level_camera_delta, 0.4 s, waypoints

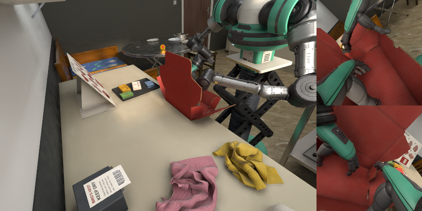R 125 442 857, -9 99 -12, -96 -12 -27, 96, tips 13 -37 106, 21 130 107, 4 130 109, -13 131 104, -31 125 83. L 135 481 736, -1 100 1, 55 1 -84, 83, tips 15 3 124, 21 -93 126, 4 -96 125, -12 -97 122, -28 -96 107. Base. Camera 1298, -4 54 84, 100 8 0

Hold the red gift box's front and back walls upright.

R496508479500528495500t504500501i500499501m501497503r500500500l500500500 L502511498499500498497t500497501i500499500m500501501r500500500l500498499 B500500500
